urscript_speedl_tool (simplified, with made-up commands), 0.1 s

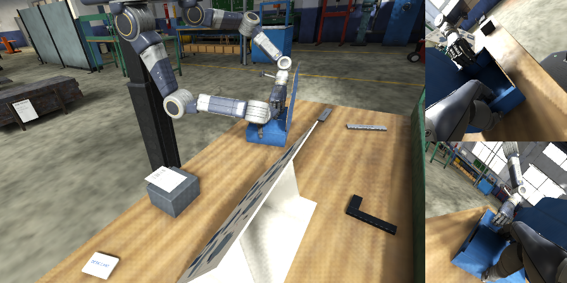R 178 443 805, 16 92 35, 38 -38 84, 72, tips 15 -2 126, 21 86 126, 4 84 125, -12 88 122, -28 87 109. L 268 483 1006, 1 100 4, 44 -4 90, 4, tips 16 -35 124, 21 -54 125, 4 -54 125, -13 -53 121, -27 -52 109. Base. Camera 521, -4 53 85, 100 8 0

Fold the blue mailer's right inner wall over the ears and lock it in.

right: speedl(in_tool([-0.001, 0.003, 0.035, 0.56, -0.01, -0.01]), a=5)
right: rq_move(105)
right: set_thumb([-0.002, -0.012, 0.006])
right: set_index([0.000, 0.000, 0.000])
right: set_middle([0.000, 0.000, 0.000])
right: set_ring([0.000, -0.012, 0.000])
right: set_little([0.000, 0.000, 0.000])
left: speedl(in_tool([0.000, 0.000, 0.000, 0.00, 0.00, 0.00]), a=5)
left: rq_move(255)
left: set_thumb([0.000, 0.000, 0.000])
left: set_index([0.000, 0.000, 0.000])
left: set_middle([0.000, 0.000, 0.000])
left: set_ring([0.000, 0.000, 0.000])
left: set_little([0.000, 0.000, 0.000])
set_base([0.000, 0.000, 0.00])
